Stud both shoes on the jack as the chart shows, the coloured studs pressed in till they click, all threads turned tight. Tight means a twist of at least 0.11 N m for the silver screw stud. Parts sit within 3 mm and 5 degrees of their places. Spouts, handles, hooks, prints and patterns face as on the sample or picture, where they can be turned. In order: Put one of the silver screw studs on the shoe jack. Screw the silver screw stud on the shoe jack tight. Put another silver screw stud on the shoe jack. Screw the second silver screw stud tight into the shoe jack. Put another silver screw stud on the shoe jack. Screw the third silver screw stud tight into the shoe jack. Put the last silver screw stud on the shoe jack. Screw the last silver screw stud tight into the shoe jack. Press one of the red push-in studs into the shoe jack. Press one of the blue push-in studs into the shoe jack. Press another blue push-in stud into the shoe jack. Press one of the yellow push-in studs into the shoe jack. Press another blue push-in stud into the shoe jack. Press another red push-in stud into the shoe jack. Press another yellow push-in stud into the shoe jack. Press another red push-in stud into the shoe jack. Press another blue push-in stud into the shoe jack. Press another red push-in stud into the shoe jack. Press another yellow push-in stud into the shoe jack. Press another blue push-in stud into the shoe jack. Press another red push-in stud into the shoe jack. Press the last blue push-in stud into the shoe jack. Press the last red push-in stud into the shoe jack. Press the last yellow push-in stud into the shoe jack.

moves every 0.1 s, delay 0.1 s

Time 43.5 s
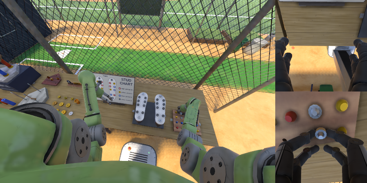C556 R606719335504599513405500533018t519483647i518517647m482512645r482488645e565639262 L427658334500600500599500483126t518574647i518426647m482426647r482574647e447618263

R499482500500497500500t500508497i500490497m500495498r500504498
R495471499498482499500t500509497i500489496m500495498r500505498
R489464497495466497500i500488496
R480458494495458497500t500510496i500486495m500496498r500505498
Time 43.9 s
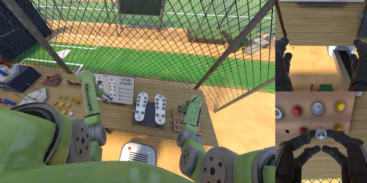C556 R605710335504599512401502516017t519484647i518517647m482508643r482492644e565639261 L427658334500600500599500483126t518574647i518426647m482426647r482574647e447618263

R471456490495457498500t500511496i500483494m500494498r500506498
R464458485495456499500t500513495i500481493m500493497r500507497
R460461482495456499500t500514494i500479491m500491496r500508496
R458464479495456500500t500516493i500477490m500490495r500510495
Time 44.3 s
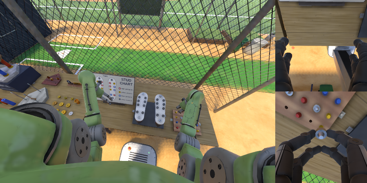C556 R590690329501600506415504447016t519484647i518517647m482506642r482494643e558638255 L427658334500600500599500483126t518574647i518426647m482426647r482574647e447618263

R458465478495456500500i500476489m500489494r500511494
R457467477496456501500m500489495
R456470476496456502500
R455475474496456503500
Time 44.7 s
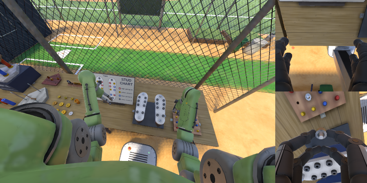C556 R572676320499600501464501407016t519484647i518516646m482506642r482494642e553633247 L427658334500600500599500483126t518574647i518426647m482426647r482574647e447618263

R454480472496456503500
R453487471497456504500
R453493471497456504500
R456498473497456505500
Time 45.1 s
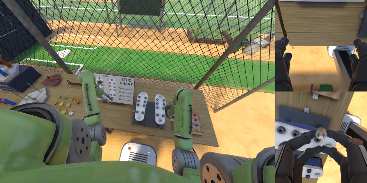C556 R555670309496600496520497402016t519484647i518516646m482505642r482494642e549628239 L427658334500600500599500483126t518574647i518426647m482426647r482574647e447618263

R462502475498456506500
R476508481498456507500
R488512487499459506500
R496509493500475504500
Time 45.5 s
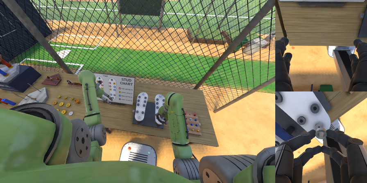C556 R541672301493599490575498434016t519484647i518516646m482505642r482494642e549624232 L427658334500600500599500483126t518574647i518426647m482426647r482574647e447618264

R499503497500491502500
Rt500514494i500480492m500493497r500508497
Rt500509497i500487496m500499500r500501500
R500500499t500507497i500489496m500501500r500499500
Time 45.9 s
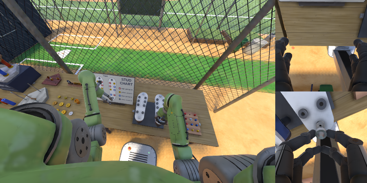C556 R541674299493599488584500446016t519484647i518517647m482506643r482494643e549624230 L427658334500600500599500483126t518574647i518426647m482426647r482574647e447618263

R499504499m500501500e500494499 Le500501500
R498509499
R499512498t500508497
R500512498
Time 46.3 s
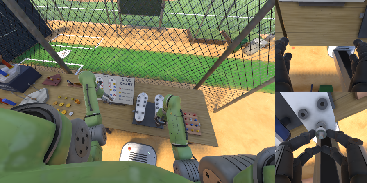C556 R540677299493599488584500446017t519483647i518517647m482507643r482493643e549623230 L427659334500600500599500483126t518574647i518426647m482426647r482574647e447619263

R500509499
R500507499
R500506499
R500504499
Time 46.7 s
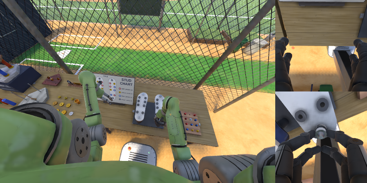C556 R540682299493599488584500446017t519483647i518517647m482507643r482493643e549626230 L427659334500600500599500483126t518574647i518426647m482426647r482574647e447619263

R500502499
Rt500509497i500487496m500498500r500502500
Rt500510496i500485494m500496498r500504498
Rt500512495i500482493m500494497r500506497
R499500499500504500500t500507497i500489496m500501500r500499500
R497500502500525500500t500507498m500502501
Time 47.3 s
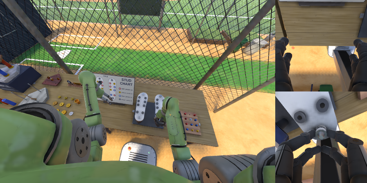C556 R540682299493599489584500445017t519484646i518517646m482506643r482494642e549626230 L427659334500600500599500483126t518574647i518426647m482426647r482574647e447619263

R496500504500547500500m500501501
R496500506500558501500i500487496m500499500r500501500
R497500507500561501500t500509496i500486495m500497498r500503499
R499500508500561500500t500510496i500484494m500495498r500505498
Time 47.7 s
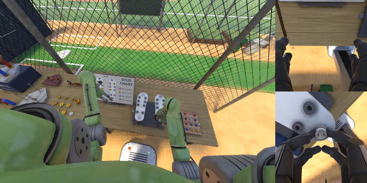C556 R538682302487599496530500405017t519484647i518517646m482507643r482492643e549632228 L427659334500600500599500483126t518574647i518426647m482426647r482574647e447619263

R501501508500561500500t500511496i500483494m500495498r500505498
R503500507500561500500t500512495i500481493m500494497r500506497
R504500506500561500500i500482493
R506501505500561500500
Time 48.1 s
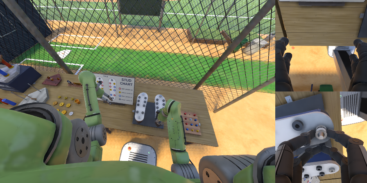C556 R539682306489599508444500417016t519484646i518517646m482506642r482494642e549637225 L427659334500600500599500483126t518574647i518426647m482426647r482574647e447619263

R507500504500561500500m500495498r500505498
R508500502500561500500
R509500500500561500500
R508500498500561500500
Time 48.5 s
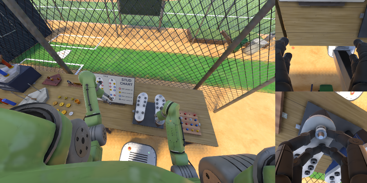C556 R542682308498599513402500481016t519484646i518517646m482506642r482494642e549639225 L427659334500600500599500483126t518574647i518426647m482426647r482574647e447619263

R508500496500561500500
R507500495500561500500
R506500493500561500500
R505500492500561500500
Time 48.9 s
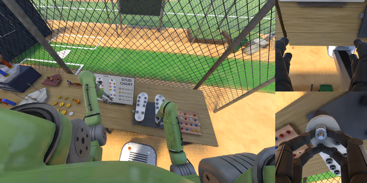C556 R546682306510599509432500573016t519484646i518516646m482506642r482494642e549641227 L427659334500600500599500483126t518574647i518426647m482426647r482574647e447619263

R503500491500561500500t500509497i500487496m500496499r500504499
R501500490500561500500t500503499i500495499m500499500r500501500
R499500491500556500500t500499500i500501500m500501500r500499500
R499501494500535500500t500499500
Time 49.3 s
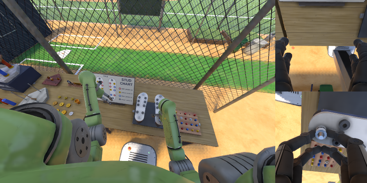C556 R547682303514599499504500600017t518483647i518517647m482507643r482493643e549642230 L427659334500600500599500483126t518574647i518426647m482426647r482574647e447619263

R500501497500513500500t500498500i500501500m500502500r500498500
Rt500498500i500502500m500503500r500497500
Rt500496500i500504500m500504500r500496500
Rt500497500
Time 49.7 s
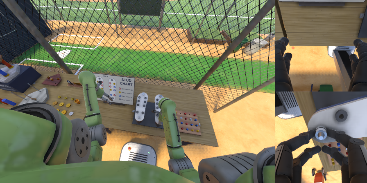C556 R547683301513599495535500594022t518481647i518519647m482509643r482491643e549642231 L427659334500600500599500483126t518574647i518426647m482426647r482574647e447619263

Ri500502500m500506501r500494501
Rm500508503r500492503
R501499499m500508503r500492503
Rm500506502r500494502
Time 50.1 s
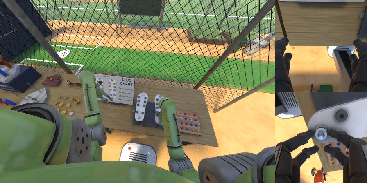C556 R547683301513599495535500594028t518478647i518522647m482515644r482485644e549642231 L427659334500600500599500483126t518574647i518426647m482426647r482574647e447619263

Rm500504501r500496501
hold
hold
R500500502500476500500e501497496
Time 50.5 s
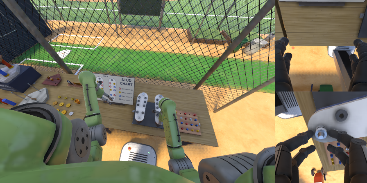C556 R547682301513599495535500594028t518478647i518522647m482521646r482479646e549642231 L427659334500600500599500483126t518574647i518426647m482426647r482574647e447619263

R500500506500451500500
R499500507500441500500
R498500506500440500500
R496499506501440500500
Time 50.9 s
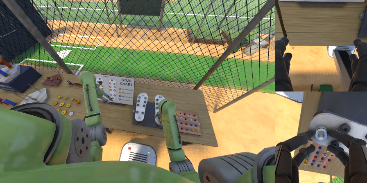C556 R547683304513599504468501595028t518478647i518522647m482520646r482479646e549642229 L427660334500600500598500483126t518574647i518426647m482426647r482574647e447620263

R495499505501440500500m500502501
R494499504500440500500
R493499502500440500500
R493499501500441500500
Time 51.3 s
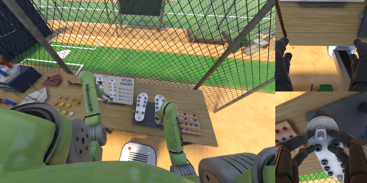C556 R544683307503599513403500524028t518478647i518522647m482521647r482479646e549641225 L427659334500600500599500483126t518574647i518426647m482426647r482574647e447620263

R493499499500441500500m500501500
R493498497500440500500
R493499495500440500500
R494499494500440501500
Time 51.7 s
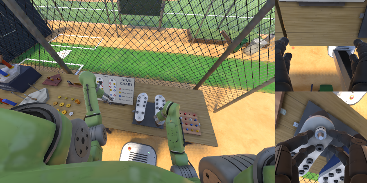C556 R541683307493599511414500450028t518478647i518522647m482522647r482479646e549639225 L427659334500600500599500483126t518574647i518426647m482426647r482574647e447620263

R495499493500440501500
R497498492501440500500
R499498492501440500500
R500499491500440500500
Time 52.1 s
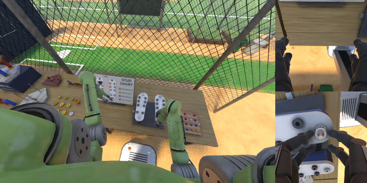C556 R538682304486599502484500401028t518478647i518522647m482522647r482479646e549636226 L427659334500600500599500483126t518574647i518426647m482426647r482574647e447620263

R501499491500440500500
R504499492500440500500
R505499493500440500500t500503500i500497500m500497500r500502501
R506499494500440500500t500505500i500494500m500495500r500504501
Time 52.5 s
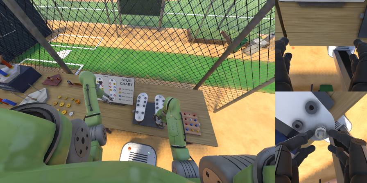C556 R540682300491599489574500433027t518479647i518522647m482522647r482479646e549629230 L427659334500600500599500483126t518574647i518426647m482426647r482574647e447620263

R506499495501444500500t500505500m500495500
R505500497500464500500t500505500i500494500m500495500r500506500
R502500498500486500500t500500499i500499500m500495500r500505500
Rt500508497i500487495m500489496r500512495
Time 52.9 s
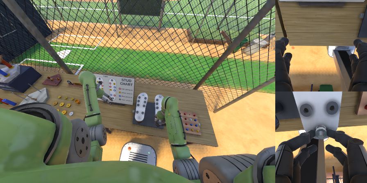C556 R542682299498599486598500481019t518483647i518518647m482516647r482484647e549626231 L427659334500600500599500483126t518574647i518426647m482426647r482574647e447620263

Rt500517493i500476489m500479490r500522489
R500499500500505500500t500523489i500467482m500473484r500528483
R497499501500525500500m500480488r500520488e500498499 Le500501500
R495499502501548500500t500523489i500467483m500480489r500520489
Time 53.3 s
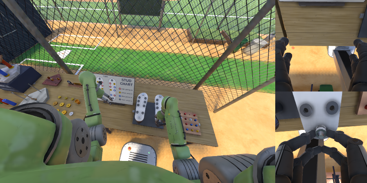C556 R542682299497599486597500475016t518484646i518516646m482506642r482495642e549626231 L427659334500600500599500483126t518574647i518426647m482426647r482574647e447620263

R494499504501559500500
R495499505500561500500
R497499506500561500500
R499499507500561500500
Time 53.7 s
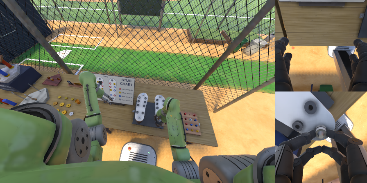C556 R539683301488599494545500411015t518484646i518516646m482506642r482496642e549630229 L427660334500600500599500483126t518574647i518426647m482426647r482574647e447620263

R500499507500561500500
R502499506500561500500
R504499505500561500500
R505499505500561500500
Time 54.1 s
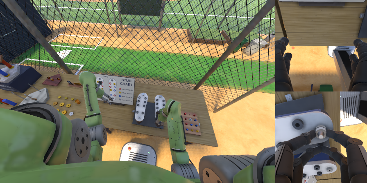C556 R539683305487599506458500409015t518484646i518516647m482506642r482496642e549635226 L427660334500600500599500483126t518574647i518426647m482426647r482574647e447620263

R506499503500561500500
R507499502500561500500
R508499500500561500500
R508499498500561500500
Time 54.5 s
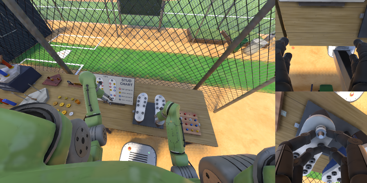C556 R542683307496599514403500476015t518484646i518516647m482506642r482496642e549639224 L427660334500600500599500483126t518574647i518426647m482426647r482574647e447620263

R507499496499561500500
R507499495499561500500
R506499493499561500500
R505499492500562500500
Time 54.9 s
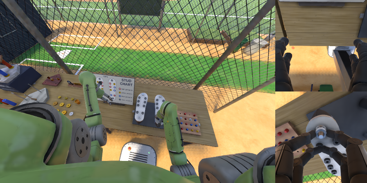C556 R546683306510599510428500569015t518484646i518516647m482506642r482496642e549641226 L427660334500600500599500483126t518574647i518426647m482426647r482574647e447620263

R503499491500561500500
R501499491499561500500t500517493i500474488m500484492r500515492
R499499491499561501500t500506498i500491497m500494498r500505498
R498499491500557501500t500499500i500501500m500501500r500499500
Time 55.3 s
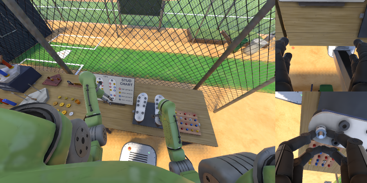C556 R547683302514599499510500599016t518484646i518517647m482506643r482495642e549642230 L427660334500600500599500483126t518574647i518426647m482426647r482574647e447620263

R498499494500536500500t500499500i500501500r500499500
Rt500498500i500501500m500502500r500499500
Rt500498500i500501500m500502500r500498500
Rt500495500i500504500m500507501r500493501
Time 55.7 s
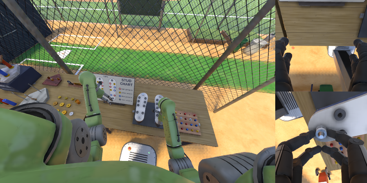C556 R546682301513599494541500591022t518481647i518519647m482509643r482493643e549642231 L427660334500600500599500483126t518574647i518426647m482426647r482574647e447620263

Rt500496500i500504499m500509502r500489502
R501500499500500500500t501498500i500502500m500510503r500489503
Ri500501499m500508502r500491502
R501499500500489500500
